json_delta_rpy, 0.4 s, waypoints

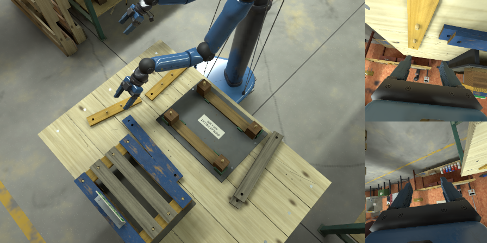R 612 -85 114, 79 11 -61, -14 99 0, 72. L 708 373 120, 71 31 -63, -40 92 0, 72. Base. Camera 583 1048 1328, -10 -38 -92, -97 26 0

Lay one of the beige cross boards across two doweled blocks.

{"right": {"position": {"x": 0.1, "y": -0.1, "z": -0.1}}, "left": {"position": {"x": 46.7, "y": -28.3, "z": -62.8}, "rotation": {"roll": -0.1, "pitch": 0.2, "yaw": -9.0}}}
